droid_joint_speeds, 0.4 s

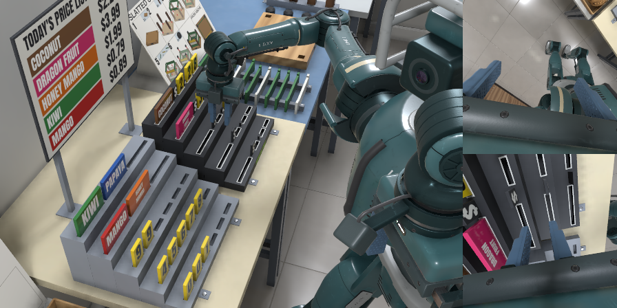R joints 106 103 -105 117 -93 93 -44, 299 -479 163, 0 0 -100, -86 51 0, 28. L joints 13 143 22 95 -30 111 -158, 268 318 543, 0 0 -100, 0 -100 0, 110. Torso joints 422. Base. Camera 516 598 1025, -17 -73 -67, -98 21 1

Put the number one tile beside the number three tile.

[-0.18, -0.52, -0.03, 0.29, 0.02, -0.23, 0.80, 0.74, 0.00, 0.00, 0.00, 0.00, 0.00, 0.00, 0.00, 0.00, 0.000, 0.000, 0.000, 0.000]
